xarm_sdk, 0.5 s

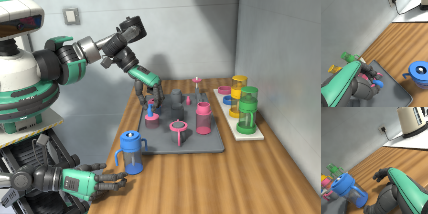R 548 27 47, -2 94 -34, 100 2 0, 74, tips 15 2 124, 24 91 125, 6 91 125, -10 40 66, -22 39 60. L 504 233 162, 0 1 -100, -90 -43 0, 10, tips 15 -36 124, 24 -62 126, 7 -59 125, -10 -43 56, -22 -42 51. Base. Camera 1083 -321 516, -63 66 -41, 74 67 -5
right.set_servo_cartesian([547.8, 27.0, 47.1, 179.3, -70.2, 92.1])
right.set_gripper_position(656)
right.move_thumb(14.9, 2.0, 124.1)
right.move_index(24.2, 91.0, 125.0)
right.move_middle(6.1, 91.2, 125.0)
right.move_ring(-10.1, 40.2, 65.8)
right.move_little(-21.5, 39.1, 60.2)
left.set_servo_cartesian([504.1, 233.4, 161.8, -179.8, 0.4, -64.3])
left.set_gripper_position(88)
left.move_thumb(15.0, -35.6, 124.3)
left.move_index(24.2, -61.9, 125.5)
left.move_middle(6.7, -59.1, 125.2)
left.move_ring(-10.1, -42.7, 55.8)
left.move_little(-21.9, -41.9, 50.9)
base.move(0.0, 0.0, 0.0)

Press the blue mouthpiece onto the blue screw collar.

right.set_servo_cartesian([547.5, 27.3, 46.4, 179.4, -70.2, 92.0])
right.set_gripper_position(658)
right.move_thumb(15.2, 1.8, 124.0)
right.move_index(24.1, 90.4, 125.0)
right.move_middle(6.1, 90.5, 125.0)
right.move_ring(-10.2, 40.3, 65.7)
right.move_little(-21.4, 38.8, 60.2)
left.set_servo_cartesian([533.7, 128.0, 177.3, -179.7, -0.2, -96.6])
left.set_gripper_position(0)
left.move_thumb(17.7, -53.8, 117.9)
left.move_index(22.4, -52.3, 122.5)
left.move_middle(6.1, -51.0, 121.2)
left.move_ring(-10.7, -42.2, 56.2)
left.move_little(-21.3, -41.3, 51.6)
